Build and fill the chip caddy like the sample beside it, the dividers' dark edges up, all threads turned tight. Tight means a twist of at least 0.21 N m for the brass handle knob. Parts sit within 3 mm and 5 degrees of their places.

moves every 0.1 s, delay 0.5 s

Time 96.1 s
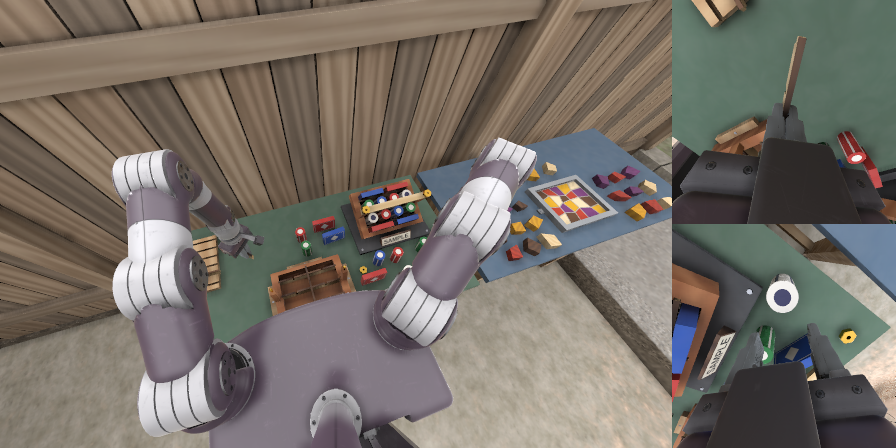C558 R598705361500600500588500452057e579586334 L423697338500600500543500590005e428574314

L540506464500522500500
L537518465500522500500
L532528469500519500500
L526532475500516499500
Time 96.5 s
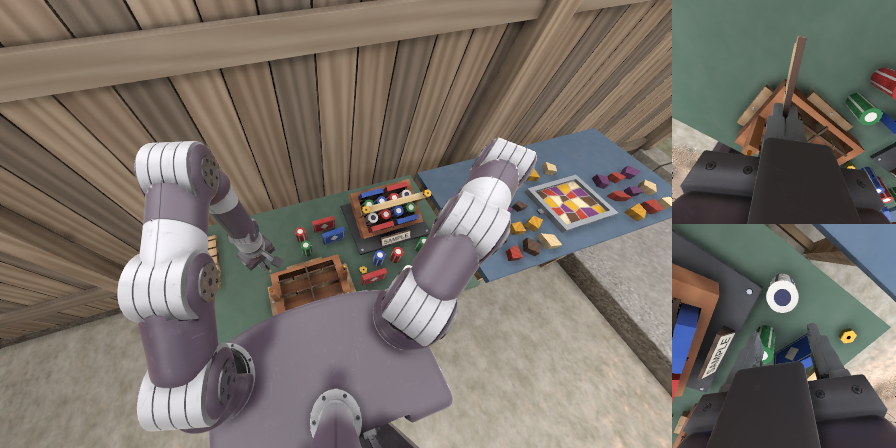C558 R598705361500600500588500452057e578586334 L442693325499600500570500571005e442567312

L516529484500510499500
L507521492
L502512497500501499500
hold
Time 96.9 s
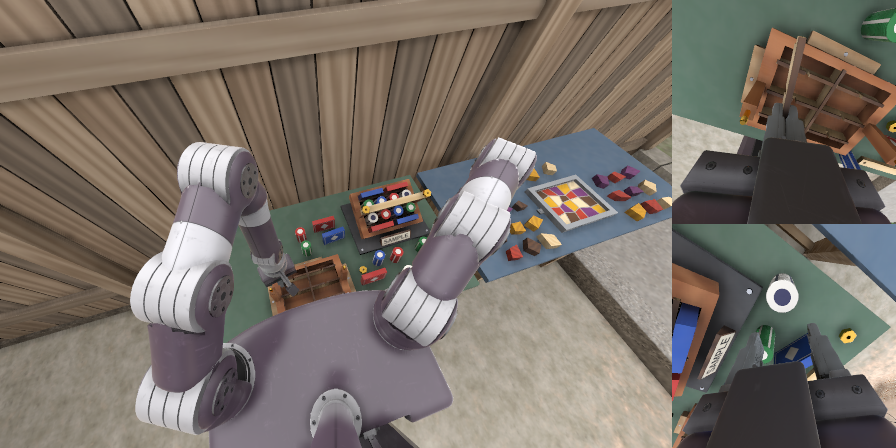C558 R598705361500600500588500452057e578586334 L459695311499600500589501545005e459568311

L499500499
hold
hold
L499501499
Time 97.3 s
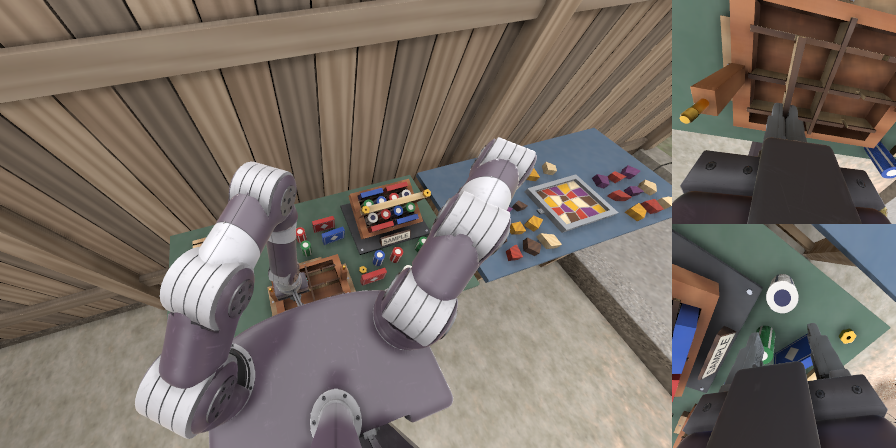C558 R598705361500600500588500452057e578585334 L467707305499600500595501531005e469580313

L498503499501500500500
L498504498
L499504498
L500504499
